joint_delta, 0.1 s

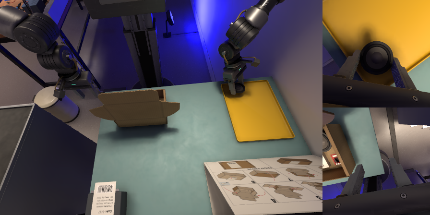R joints 107 22 -118 110 -64 7 -5, 489 -173 996, 0 0 -100, 1 -100 0, 50. L joints 89 64 -124 119 -62 -43 7, 429 492 884, 32 32 -89, 71 -70 0, 60. Torso joints 802. Base. Camera 871 170 1522, -49 -6 -87, 3 100 -9

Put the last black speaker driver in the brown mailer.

R500501500502500499501500 L531505508526452516532490 B500500500
